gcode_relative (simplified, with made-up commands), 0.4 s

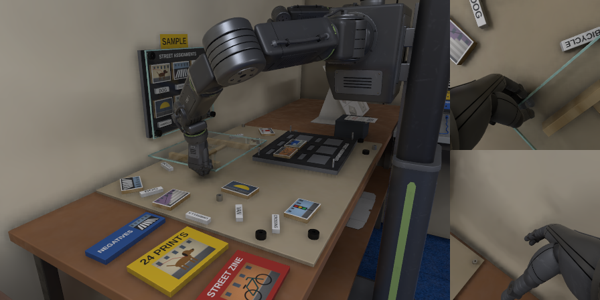R 543 -299 294, 0 0 -100, 100 0 0, 81, tips 13 -11 103, 20 89 104, 5 90 105, -8 34 56, -18 32 51. L 416 280 35, 0 -79 -61, 0 -61 79, 0, tips 14 -34 104, 22 -48 104, 5 -46 105, -8 -33 50, -18 -33 45. Base. Camera -119 1017 394, 51 -80 -32, -85 -53 -2

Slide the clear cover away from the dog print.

T1 G91 G1 X0.2 Y-0.3 Z-0.2
T2 G91 G1 X-10.2 Y19.1 Z-0.5 A0.0 B0.0 C0.0 S0.0
T2 M100 (ring) 0.1 -0.9 -1.6
T2 M100 (little) -0.4 -1.1 -1.6
